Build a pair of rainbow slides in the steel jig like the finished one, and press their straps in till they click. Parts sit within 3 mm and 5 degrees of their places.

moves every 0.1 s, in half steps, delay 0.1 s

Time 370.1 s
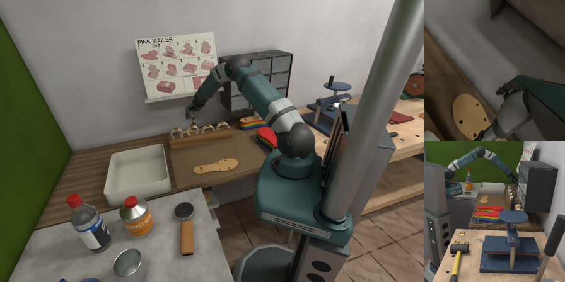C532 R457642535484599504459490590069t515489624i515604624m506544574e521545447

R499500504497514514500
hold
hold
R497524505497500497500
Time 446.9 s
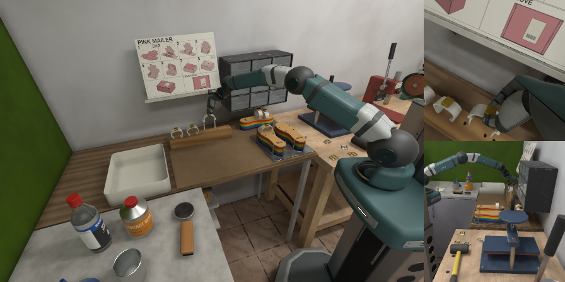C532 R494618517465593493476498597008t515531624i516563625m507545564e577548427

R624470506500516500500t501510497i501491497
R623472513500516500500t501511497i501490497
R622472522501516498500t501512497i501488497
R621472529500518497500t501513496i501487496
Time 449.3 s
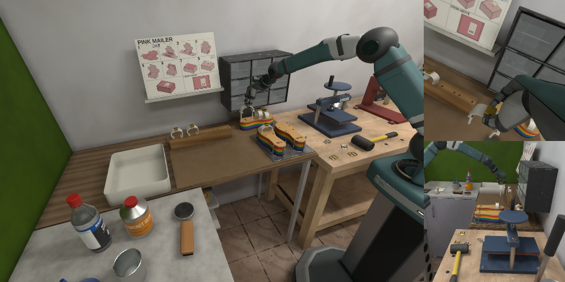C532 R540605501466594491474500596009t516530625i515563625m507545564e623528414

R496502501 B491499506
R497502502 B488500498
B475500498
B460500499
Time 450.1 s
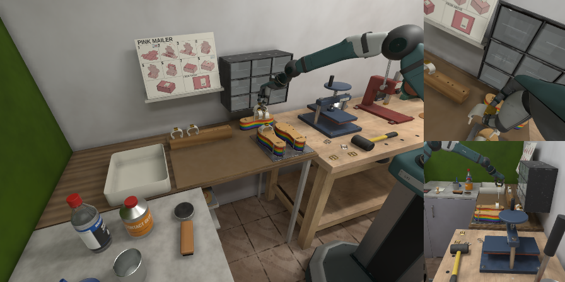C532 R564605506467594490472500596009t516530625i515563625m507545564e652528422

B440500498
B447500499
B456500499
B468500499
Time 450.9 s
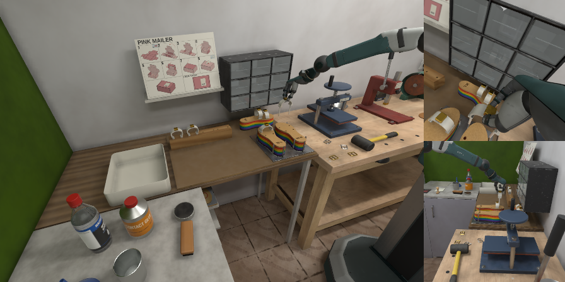C532 R595605515467594490472500596009t516530625i515563625m507545564e678528430

hold
hold
hold
hold
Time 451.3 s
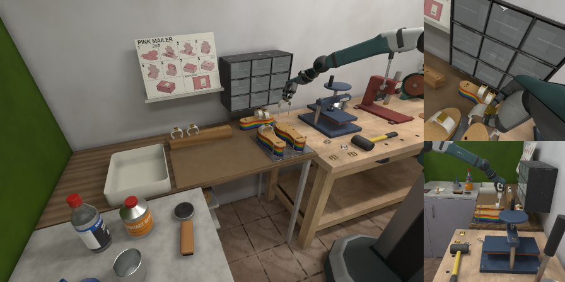C532 R595605515467594490472500596009t516530625i515563625m507545564e678528430

hold
hold
R508522501500500497500
R514542502
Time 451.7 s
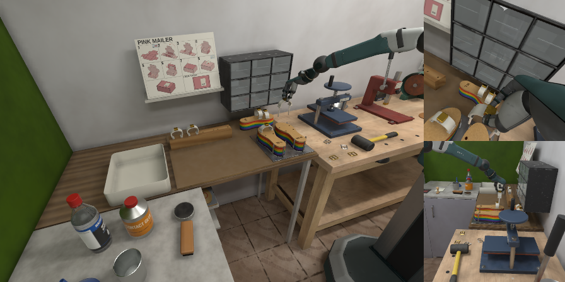C532 R595605515467594490472500596009t516530625i515563625m507545564e678528430

R515552504500500497500
R512550504
R508532501499500498500
hold
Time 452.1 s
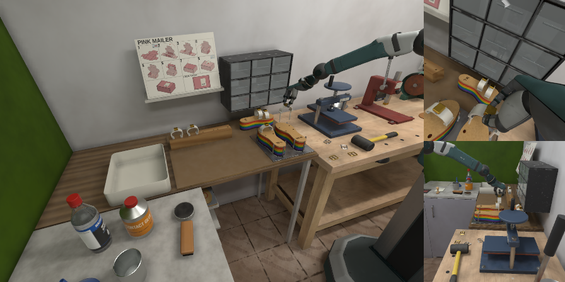C532 R598616516469595490472501596009t516530625i515563625m507545564e677530433

hold
R500500500
hold
R498506494499498498500
R495512486500496497500
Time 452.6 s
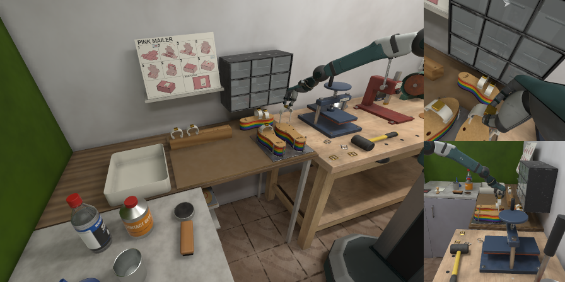C532 R598617516469595490472501596009t516530625i515563625m507545564e677531433

R495516486
R499516491
R500514497
R500512500500500500500
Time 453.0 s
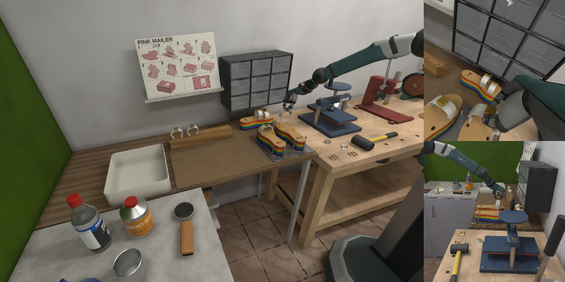C532 R598620513470595489470501595009t516530625i515563625m507545564e676531433

R499510498
R499510498
R500512500
R500512500
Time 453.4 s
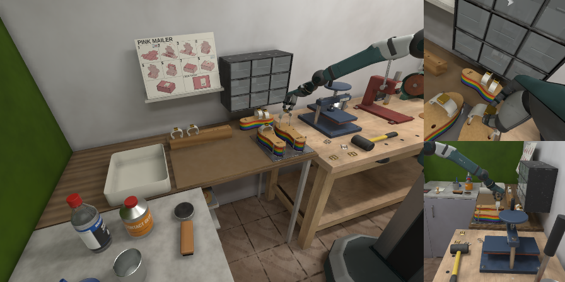C532 R597622513470595489470501595009t516530625i515563625m507545564e676532433

R500508500
hold
hold
hold
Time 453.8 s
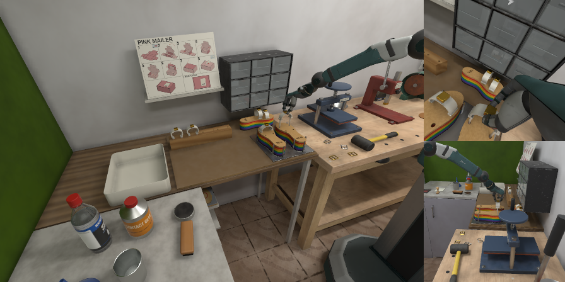C532 R597624513470595489470501595009t516530625i515563625m507545564e675532434

R501514502
R501530502
R503540500499500498500
R503542500
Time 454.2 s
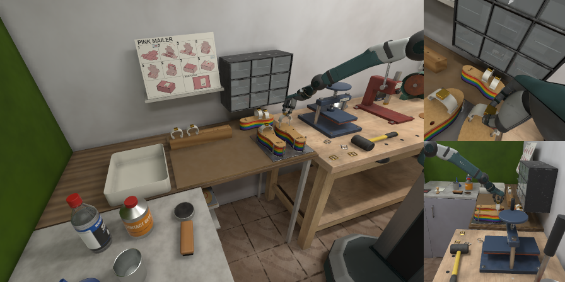C532 R598629514471595489470502595009t516530625i515563625m507545564e674534435

R501540502
R501538502
R501534502
R502530499
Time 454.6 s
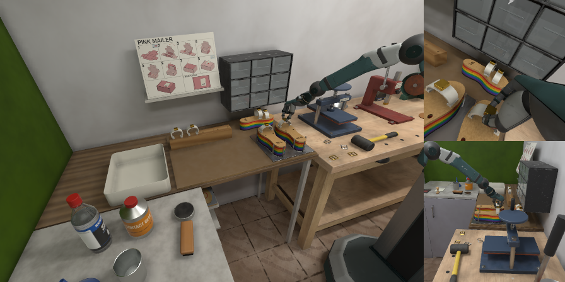C532 R598637514471595489470502595009t516530625i516563625m507545564e672538438

R502528499t500508498
R500534500m500500501
R500534500t499507498
Ri501492499m500499502
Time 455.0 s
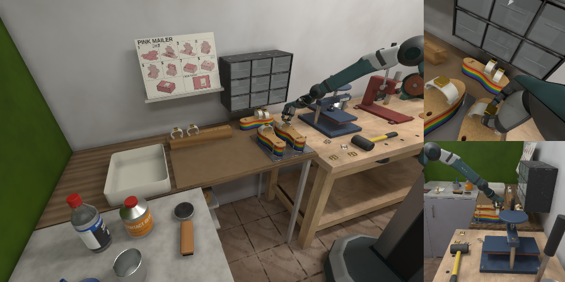C532 R598641513471595489470502595008t516531624i516562625m507545565e671540439

Rt500507498i501493498
Rt500507498i500496499m499500500
Rt500506499m500500499
R498498501t500502500i500499500
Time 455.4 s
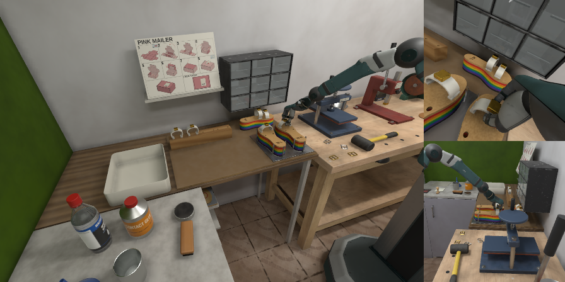C532 R598642514471595489470502595003t516533624i516558624m506544565e671540439

R500500500t500498500i500502500m501500500
Rt500497500i500504500m500500501
R498498501t500495500i500505500
R500484500t500490500i500510501m500500502
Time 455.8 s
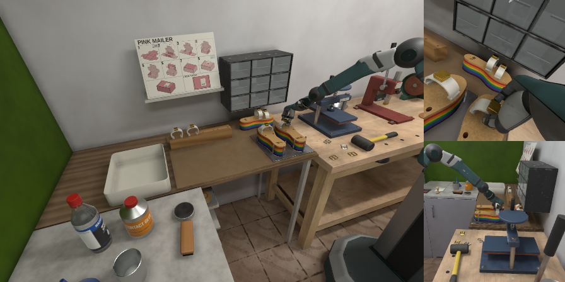C532 R598642514471595489470502595009t516529624i516561624m507544566e671540439

R500468500t500493500m500500502
R498454501t500497500i499506501m500500506
R493450510499498498500m499500506
R475444535502496496500m499500505
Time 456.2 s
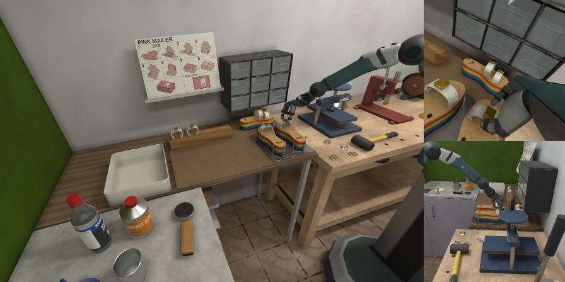C532 R597634515471595489470502595019t515523624i515570625m507544571e673537437

R462442557505494497500
R460454558505494497500
R470470544503496498500m500500501
R485484523502498499500
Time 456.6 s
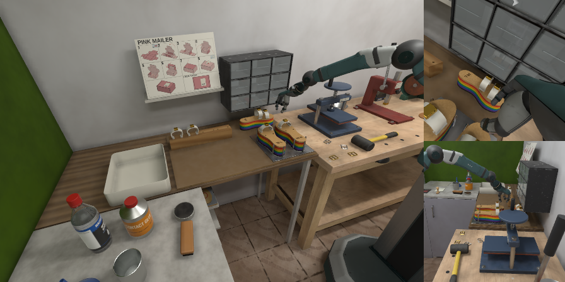C532 R590624525474596490466501594019t516523624i515571625m506543574e670544441

R496494508
hold
hold
B502500500
B507500499
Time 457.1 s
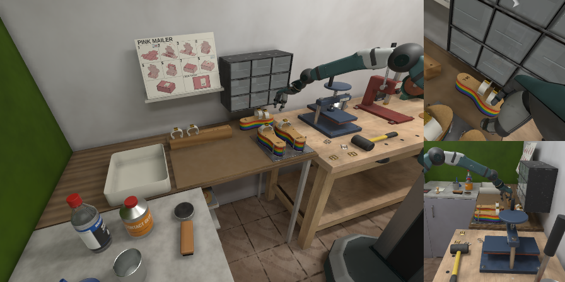C532 R589623527475596490466500594019t515523624i515571625m506543574e669545441

B515500499
B523500499
B531500498
B539500497
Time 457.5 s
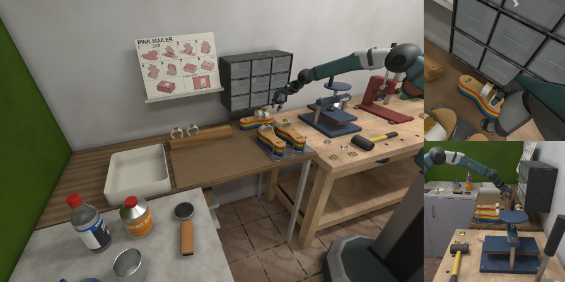C532 R583623525474596491466500594019t515523624i515571625m506543574e661545439

B546500497
B552500497
B557500496
B561500495
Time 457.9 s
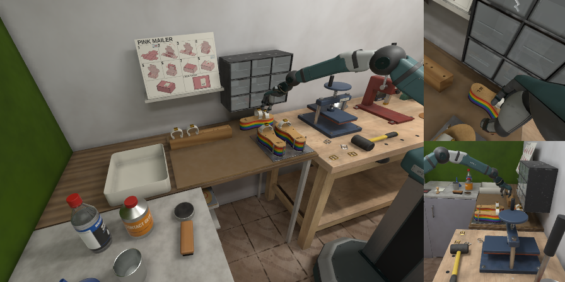C532 R564623521474596491467500594019t515523624i515571625m506543574e641545434

B565500495
B569500495
B571500495
B572500495
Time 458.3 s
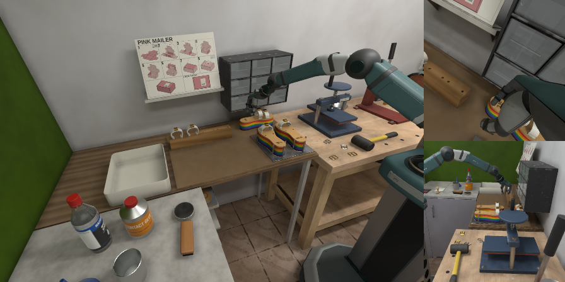C532 R539623515474596491468500595019t515523624i515571625m506543574e613545427

R500500500 B572500495
B572499495
B570499495
B568500496
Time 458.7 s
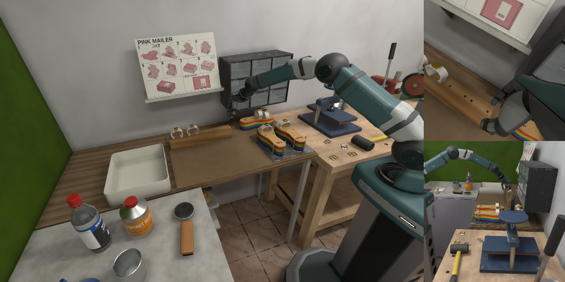C532 R511623510474596492470500595019t515523624i515571625m506543574e584545421

B564500497
B561500496
B555500496
B550500497
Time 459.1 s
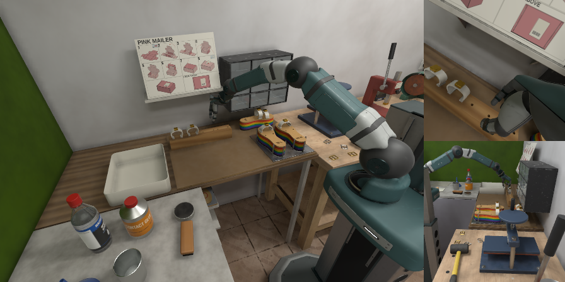C532 R486623505474596492471500596019t516523624i515571625m506543574e559545415

B543500496
B537500497
B529500498
B521500499
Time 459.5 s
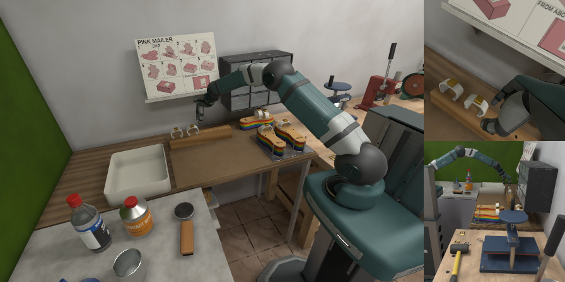C532 R470623502474596492471500596019t516523624i515571625m506543574e544545412

B513500499
hold
hold
hold
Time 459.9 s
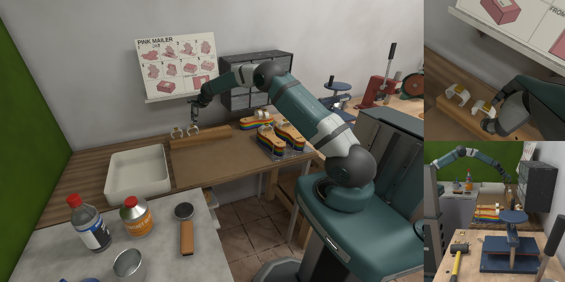C532 R466623501474596492472500596019t515523624i515571625m506543574e541545412

R491514520 B501500500
R480530539500502500500
R478548546
R483552539501502502500
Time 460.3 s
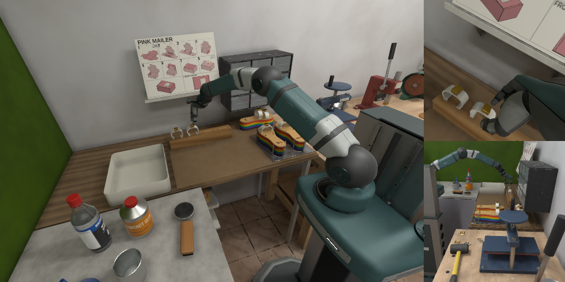C532 R463627507474596492472501596019t516523624i515571625m506543574e538555416

R492540522
R497524505
R500510500
hold
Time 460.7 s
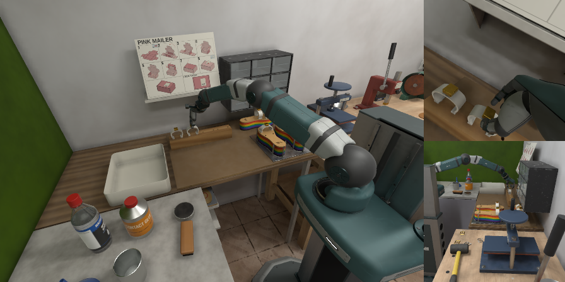C532 R461635511473596493473500596019t516523624i515571625m506543574e536561419

hold
Rt500505500i500494500
Rt500501500i500498500
Rt500505499i501494499m500500499
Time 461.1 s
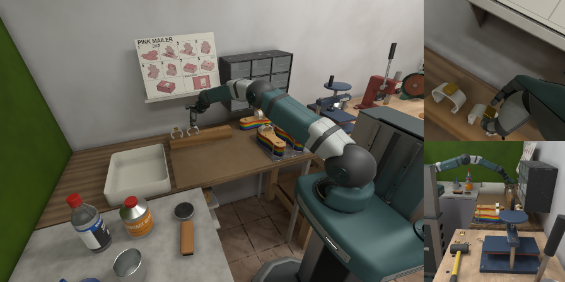C532 R462635511473596493473500596015t516526624i515568625m506543574e536561419

Rt500510498i501490498m500500497
Rt500513497i501488497
Rt499498501i499502501m500500502
Rt500501500i500498500m500500502
Rt500502499i500497499m500500499
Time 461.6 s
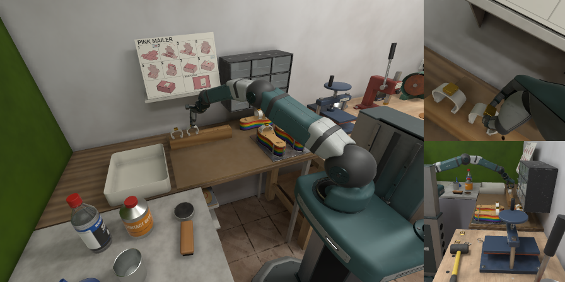C532 R462635511473596493473500596010t515529624i516564625m506543573e536561419

Rt501506499i501494499m500500497
Rm500500497
Rm500500497
Rt500506499i500495499
